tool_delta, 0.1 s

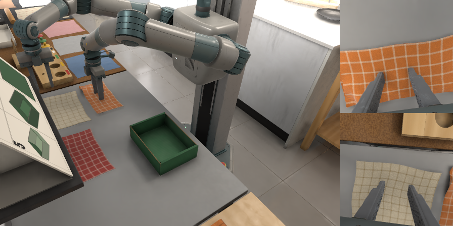R -534 676 985, 1 100 0, 86 -1 50, 50. L -314 752 1041, 0 100 0, 55 0 -83, 53. Base. Camera 1549, 3 64 77, 100 -4 0

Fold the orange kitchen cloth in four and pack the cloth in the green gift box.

R500500500 L500500502 B500500500
